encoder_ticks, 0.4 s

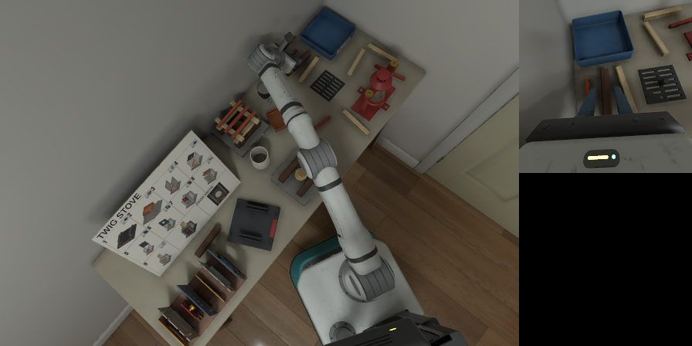R joints -1 61 34 140 -75 80, 847 -125 70, 21 -62 -76, -95 -32 0, 33. Torso joints 302. Camera 142 218 1340, 28 -4 -96, -42 -90 -9
2036,2742,2432,3637,1196,2953,33,302

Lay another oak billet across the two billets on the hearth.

2046,2757,2422,3638,1206,2949,33,302
